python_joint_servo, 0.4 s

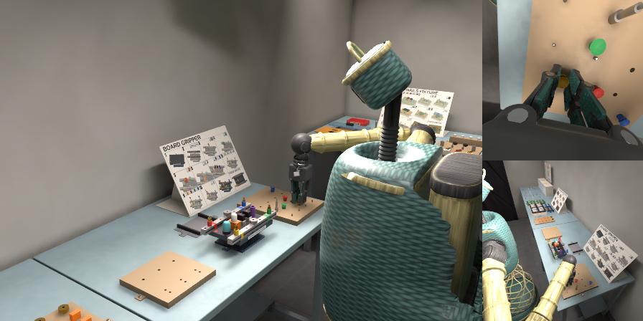R joints 124 87 55 131 -89 -88 -44, 501 -433 28, 0 0 -100, 100 -3 0, 17. Torso joints 577. Base. Camera -265 1153 783, 52 -79 -32, -83 -55 0
arm.servo_j([2.171, 1.517, 0.966, 2.295, -1.553, -1.544, -0.769])
arm.gripper.move(0.017)
torso.move(0.577)
base.move(0.000, 0.000, 0.000)

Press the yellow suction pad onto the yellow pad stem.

arm.servo_j([2.196, 1.502, 0.983, 2.302, -1.519, -1.569, -0.749])
arm.gripper.move(0.000)
